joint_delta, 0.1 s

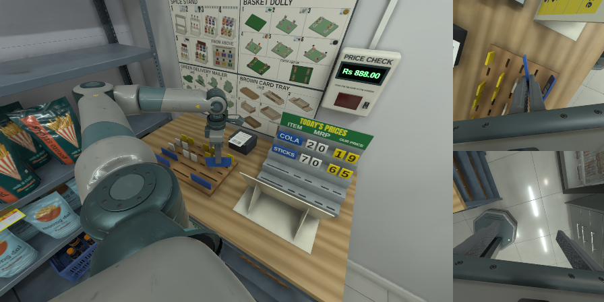R joints -15 130 20 118 -55 73 -145, 457 -391 351, 0 0 -100, 0 -100 0, 128. L joints 91 98 -97 124 -93 85 -7, 361 546 129, 0 0 -100, -55 -83 0, 5. Torso joints 766. Base. Head 57 41. Camera 99 72 640, 41 64 -65, 84 -54 0

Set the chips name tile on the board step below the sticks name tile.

L499468511492507508648495 B500500500
